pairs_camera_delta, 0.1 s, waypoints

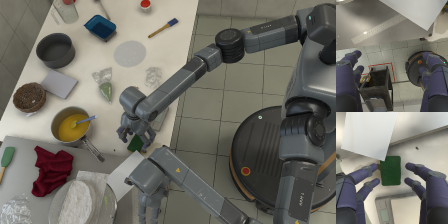R -131 118 1375, -3 61 79, -88 -39 27, 70, tips 22 -45 177, 22 44 177, -22 44 177, -22 -44 177. L -35 306 1148, 10 46 88, 34 -85 41, 151, tips 22 88 176, 22 -88 176, -22 -88 176, -22 88 176. Camera 1952, -10 -47 -88

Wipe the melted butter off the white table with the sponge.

R: position x=+4 y=-7 z=-14 rotation rx=+0.0 ry=+0.0 rz=-0.1 grip=+15 thumb thumb_x=+0 thumb_y=-7 thumb_z=-1 index index_x=+0 index_y=+8 index_z=+0 middle middle_x=+0 middle_y=+8 middle_z=-1 ring ring_x=+0 ring_y=-8 ring_z=-1 | L: position x=+0 y=+0 z=+0
